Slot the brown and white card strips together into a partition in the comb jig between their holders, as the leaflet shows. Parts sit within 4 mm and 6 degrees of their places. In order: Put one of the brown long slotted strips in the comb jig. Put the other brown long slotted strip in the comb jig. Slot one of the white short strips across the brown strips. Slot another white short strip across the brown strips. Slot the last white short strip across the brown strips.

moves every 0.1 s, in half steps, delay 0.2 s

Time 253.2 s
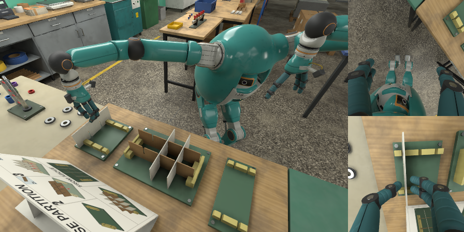C543 R414623378508600497590491458017t500482646i512517647m488517646e456576437 L605594387499600500405499468126t500575645i512426647m488426647e677548406

R500514500t500506500i500495500m500495500
Rt500505500i500495500m500495500
Rt500506500i500495500m500495500
Ri500495500m500495500
Rt500502499i500499499m500499499
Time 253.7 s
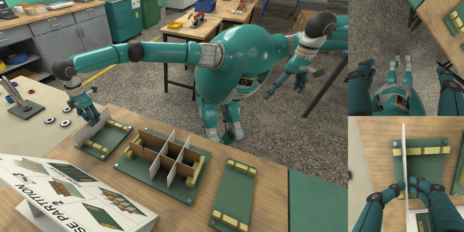C543 R414629377508600497590491458003t500490646i512510647m488510647e456578437 L605594387499600500405499468126t500575645i512426647m488426647e677548406

Rt500513493i500490495m500491495
Rt500524485i500482490m500482490
Rt500530479i500476486m500476487
R500496500i500476487
R500480500t500528481
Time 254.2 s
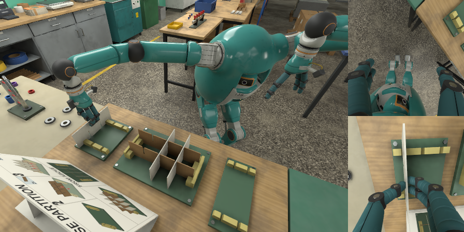C543 R414628377508600497590491458000t500493645i512508646m488508646e456578437 L605594387499600500405499468126t500575645i512426647m488426647e677548406

R500460500
R504434499
R511416496
R531410486e507458491
R551418476
